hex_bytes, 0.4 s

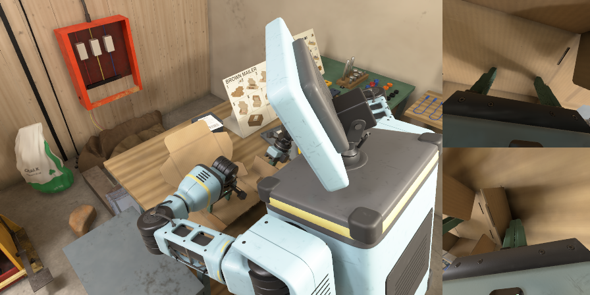R 185 887 906, -38 90 -22, 67 43 61, 0. L -22 894 745, -12 98 13, -75 0 -67, 80. Base. Camera 1760, -1 64 77, 100 1 0

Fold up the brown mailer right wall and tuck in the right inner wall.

80B78F79C7D884F802F4580080080080080080044D800800800
